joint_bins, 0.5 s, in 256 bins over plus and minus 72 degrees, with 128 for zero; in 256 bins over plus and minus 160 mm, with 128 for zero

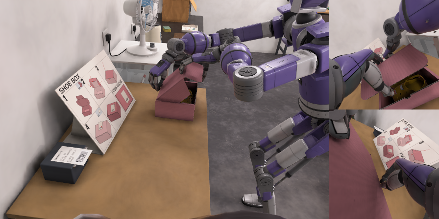R joints 95 16 -67 56 71 -51 -13, 677 -19 871, 4 4 -100, 71 70 5, 0, tips 14 43 124, 21 54 126, 4 52 125, -13 51 122. L joints 100 31 -84 125 20 -93 85, 517 16 973, 34 -2 -94, -94 5 -34, 87, tips 15 5 124, 21 -97 125, 4 -97 125, -13 -96 121. Torso joints 416. Base. Camera 538 1112 1472, 8 -84 -54, -99 -11 3

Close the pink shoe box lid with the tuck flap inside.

128 128 128 129 128 128 129 0 129 145 121 128 121 124 129 122 126 128 128 128 125 125 130 110 141 140 119 162 129 113 128 128 136 129 128 131 128 128 128 128 128 128 128 128
